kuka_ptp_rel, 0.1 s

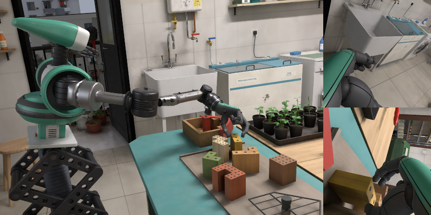R joints 89 42 -85 65 25 -92 35, 638 -464 871, -35 -68 -64, 89 -46 -1, 41, tips 16 20 124, 23 76 125, 7 76 125, -10 40 66, -21 39 59. L joints 5 50 84 131 78 -102 79, 323 485 1175, 76 -47 -45, -50 -87 7, 96, tips 15 12 123, 21 -106 124, 4 -106 125, -13 -107 122, -28 -104 102. Torso joints 187. Base. Camera -53 -1352 1324, 38 88 -28, 90 -42 -8

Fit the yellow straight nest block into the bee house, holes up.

R: PTP_REL {A1 -0.37, A2 -0.18, A3 -0.01, A4 -0.37, A5 -0.15, A6 0.34, A7 0.24}
R: GRIP(34.5)
R: SET_thumb({thumb_x -0.7, thumb_y -3.3, thumb_z 0.7})
R: SET_index({index_x 0.0, index_y -1.0, index_z -0.3})
R: SET_middle({middle_x 0.0, middle_y -1.3, middle_z 0.7})
R: SET_ring({ring_x -0.2, ring_y 0.0, ring_z 2.8})
R: SET_little({little_x -0.9, little_y 0.0, little_z 1.7})
